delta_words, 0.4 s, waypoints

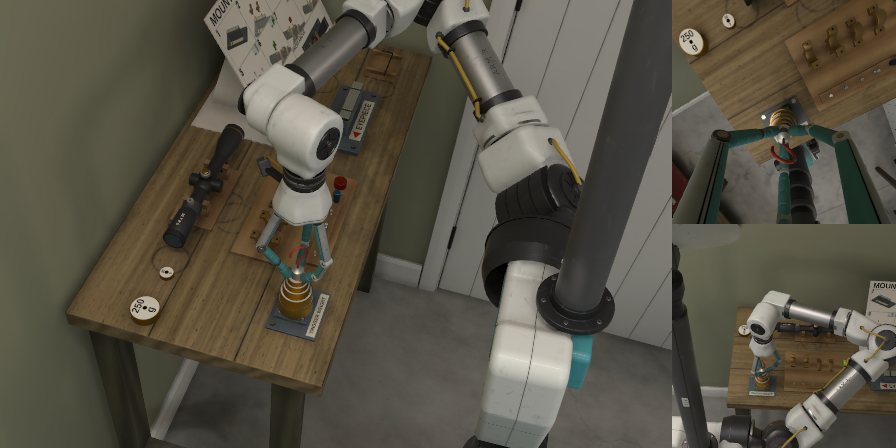R 18 983 784, 0 100 0, 96 0 27, 15, tips 0 -15 199, 12 6 199, -12 7 199. Camera 1092, 6 74 67, 100 -8 0

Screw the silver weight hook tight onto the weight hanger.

R near 1 cw 57 close 15t500504499i493499498m504495498
